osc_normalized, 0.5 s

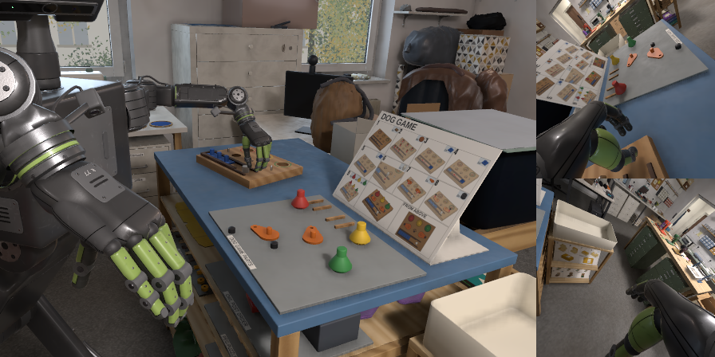R 375 -316 258, 0 0 -100, 100 0 0, 96, tips 15 -12 123, 21 106 124, 4 106 125, -13 107 122, -28 104 102. L 246 591 76, 0 0 -100, -86 51 0, 25, tips 15 -27 125, 24 -68 125, 7 -67 125, -10 -40 66, -22 -39 59. Base. Camera 594 -638 526, -22 91 -36, 97 25 4

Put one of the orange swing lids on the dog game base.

[0.002, -0.001, -0.001, 0.000, 0.000, 0.000, -1.00, 0.000, 0.000, 0.000, 0.000, 0.000, 0.000, 0.000, 0.000, 0.000, 0.000, 0.000, 0.000, 0.000, 0.000, 0.000, 0.476, -0.594, -0.002, 0.004, 0.011, 0.035, 0.55, -0.005, 0.003, -0.001, 0.000, -0.001, 0.000, -0.006, -0.004, -0.002, 0.000, 0.000, 0.000, 0.006, 0.000, -0.003, 0.000, 0.000, 0.000]
